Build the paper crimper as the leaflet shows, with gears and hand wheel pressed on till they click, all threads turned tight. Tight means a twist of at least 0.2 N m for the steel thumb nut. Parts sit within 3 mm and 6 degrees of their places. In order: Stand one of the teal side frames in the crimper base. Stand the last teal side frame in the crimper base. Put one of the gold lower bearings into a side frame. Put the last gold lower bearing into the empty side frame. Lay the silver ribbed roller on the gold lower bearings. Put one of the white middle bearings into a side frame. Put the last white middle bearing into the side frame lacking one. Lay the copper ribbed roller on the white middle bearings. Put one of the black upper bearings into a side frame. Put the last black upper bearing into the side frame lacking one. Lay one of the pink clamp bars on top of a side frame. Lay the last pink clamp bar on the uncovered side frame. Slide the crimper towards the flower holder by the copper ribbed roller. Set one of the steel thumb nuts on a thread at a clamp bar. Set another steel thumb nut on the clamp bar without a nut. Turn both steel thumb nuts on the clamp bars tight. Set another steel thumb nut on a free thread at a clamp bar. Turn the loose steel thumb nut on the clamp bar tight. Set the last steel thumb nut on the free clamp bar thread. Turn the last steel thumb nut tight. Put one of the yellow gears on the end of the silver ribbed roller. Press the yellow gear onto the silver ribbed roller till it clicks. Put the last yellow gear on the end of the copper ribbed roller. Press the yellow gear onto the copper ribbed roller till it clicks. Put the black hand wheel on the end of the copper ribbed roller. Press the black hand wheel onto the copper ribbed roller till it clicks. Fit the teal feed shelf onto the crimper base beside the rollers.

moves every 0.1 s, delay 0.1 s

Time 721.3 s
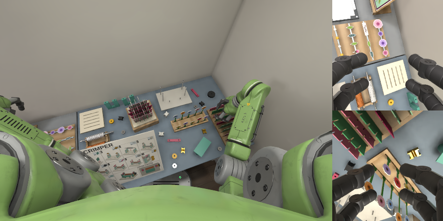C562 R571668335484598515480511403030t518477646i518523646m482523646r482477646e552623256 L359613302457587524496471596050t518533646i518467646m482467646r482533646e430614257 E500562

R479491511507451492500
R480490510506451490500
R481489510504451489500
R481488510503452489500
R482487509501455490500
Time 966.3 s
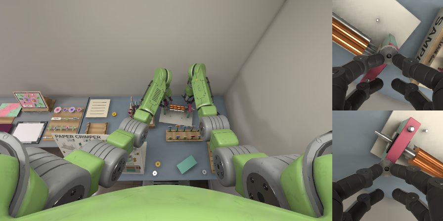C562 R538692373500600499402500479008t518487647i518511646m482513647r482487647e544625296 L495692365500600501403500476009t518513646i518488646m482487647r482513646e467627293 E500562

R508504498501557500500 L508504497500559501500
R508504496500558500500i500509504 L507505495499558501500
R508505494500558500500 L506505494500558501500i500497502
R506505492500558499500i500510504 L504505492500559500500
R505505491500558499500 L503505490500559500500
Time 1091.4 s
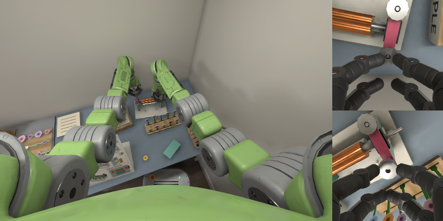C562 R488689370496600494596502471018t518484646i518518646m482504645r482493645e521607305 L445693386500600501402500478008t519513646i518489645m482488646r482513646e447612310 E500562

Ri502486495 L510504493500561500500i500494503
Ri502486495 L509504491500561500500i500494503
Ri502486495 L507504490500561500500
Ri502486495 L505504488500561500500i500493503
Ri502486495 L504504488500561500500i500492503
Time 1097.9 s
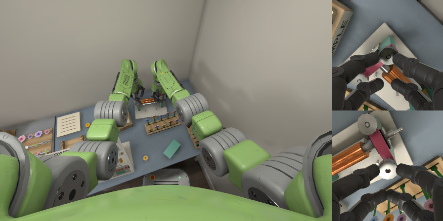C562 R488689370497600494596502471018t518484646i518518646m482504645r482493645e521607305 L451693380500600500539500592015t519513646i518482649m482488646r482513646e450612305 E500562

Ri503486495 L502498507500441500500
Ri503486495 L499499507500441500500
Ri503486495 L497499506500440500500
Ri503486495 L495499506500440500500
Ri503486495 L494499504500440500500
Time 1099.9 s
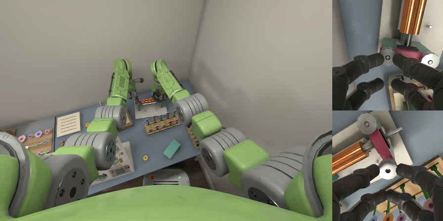C562 R488689370496600494596502471018t518484646i518518646m482504645r482493645e520607306 L442693381500600501518501402009t519513646i518488646m482488646r482513646e446620304 E500562

Ri503486495 L503503506499557501500
Ri503486495 L505503505500562501500
Ri503486495 L507503504500563500500i500497502
Ri503486495 L508503503499563500500
Ri503486495 L509503501499563501500i500496502
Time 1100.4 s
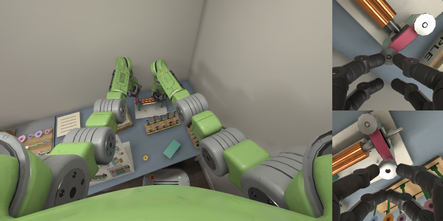C562 R488689370496600494596502471018t518484646i518518646m482504645r482493645e521607305 L444694386501600501425501434008t519513646i518489645m482488646r482513646e447613310 E500562

Ri503486495 L510503499500562501500
Ri503486495 L510503497500562500500i500495502e505492504
Ri503486495 L510503495500563500500i500495503e505494502
Ri503486495 L509502493500560500500i500495503e505497499
Ri503486495 L507499492500549501500i500495503e504500496
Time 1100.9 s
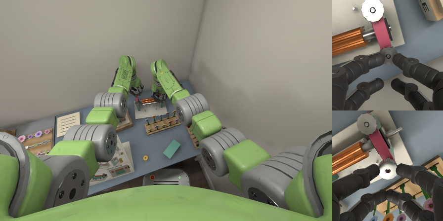C562 R488689370496600494596502471018t518484646i518518646m482504645r482493645e520607305 L448694387500600500404500527009t519513646i518488645m482488646r482513646e448610311 E500562

Ri503486495 L505498493500536501500i500494503e503500496
Ri503486495 L503498495500520500500
Ri503486495 Li500501499
Ri503486495 Li500503498
Ri503486495
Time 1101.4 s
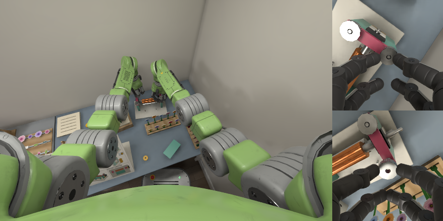C562 R488689370497600494596502471018t518484646i518518646m482504645r482493645e521607305 L450693385500600500431500573013t519513646i518484648m482488646r482513646e450611309 E500562

Ri503486495 L500499499500497500500i500502499
Ri503486495 L499502500501488500500
Ri503486495 L498504500501486500500
Ri503486495 L500503498500502500500
Ri503486495 L502502496500521500500
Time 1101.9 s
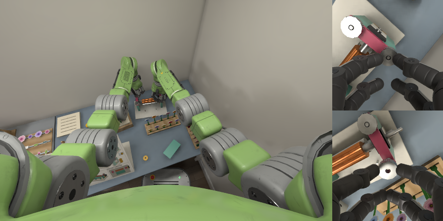C562 R488689370496600494596502471018t518484646i518518646m482504645r482493645e520607306 L449694385500600500423500564010t518513646i518486646m482488646r482513646e449611310 E500562

Ri503486495 L503502493500537500500
Ri503487495 L503502492500546501500
Ri503487495 L503502491500550501500
Ri503486495 L501502490500550500500t500500501
Ri503486495 L500502490500550500500i500502500
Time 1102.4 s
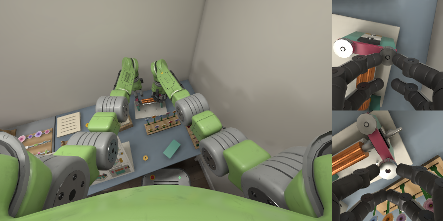C562 R488689370496600494596502471018t518484646i518518646m482504645r482493645e520607306 L451694383499600500476500597011t519513646i518486646m482488646r482513646e450612308 E500562

Ri503487495 L498502490500551500500e499498494
Ri503487495 L497502491500551500500
Ri503487495 L496502492500548500500
Ri503487495 L496501493500539500500t500501500i500502500
Ri503487495 L497499495500525500500
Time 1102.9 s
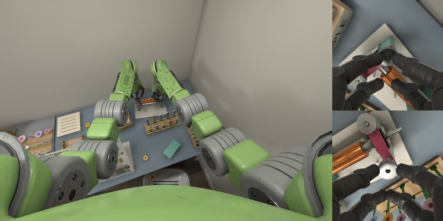C562 R488689371496600494596502471018t518484646i518518646m482504645r482493645e520607306 L450694380499600501560500580010t519513647i518486646m482488646r482513646e449612304 E500562

Ri503486495 L500497498499500499500
Ri503487495 L503496501499475499500t499500500i500502500
Ri503487495 L505497505500456500500i500501500
Ri503487495 L505498506500446500500t500499500i500499500
Ri503487495 L503498507500441500500
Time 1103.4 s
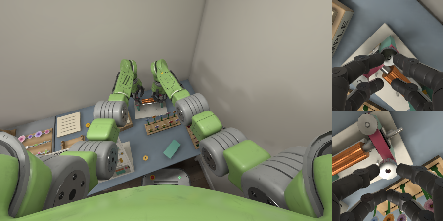C562 R488689370497600494596502471018t518484646i518518646m482504645r482493645e521607305 L451693380500600500539500592009t518513647i518488647m482488646r482513646e450612305 E500562

Ri503487495 L501498507500440500500
Ri503487495 L499498507500441500500
Ri503487495 L497499507500441500500
Ri503487495 L495499506500440500500
Ri503487495 L494499504500440500500
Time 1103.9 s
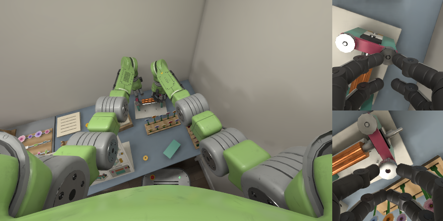C562 R488689370496600494596502471018t518484646i518518646m482504645r482493645e521607305 L450693384500600500446500584010t518513647i518487647m482488646r482513646e450612309 E500562

Ri503487495 L493499502500441500500
Ri503487495 L492498501500441500500
Ri504487495 L492498499500440500500
Ri504487495 L492499497500440500500
Ri504487495 L492499494500441500500
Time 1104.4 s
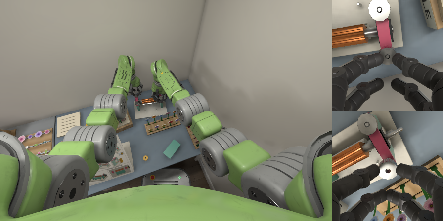C562 R488689370496600494596502471018t518484646i518518646m482504645r482493645e521607305 L446693386500600500402500480010t518513647i518487647m482488646r482513646e447612310 E500562

Ri504487495 L493499493500441500500
Ri504487495 L494499492500440500500
Ri504487495 L496498491500440500500
Ri504487495 L498499489500441500500
Ri504487495 L499499490500444500500
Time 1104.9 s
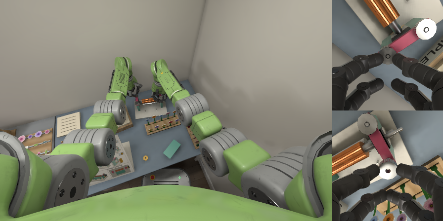C562 R488689370496600494596502471018t518484646i518518646m482504645r482493645e521607305 L442693383500600500462500407010t518513647i518487647m482488646r482513646e446617306 E500562

Ri504487495 L501501491500454500500
Ri504487496 L501502494500471500500
Ri504487496 L501503498500498500500
Ri504487495 L500504502500524500500
Ri504486495 L501504505499545500500
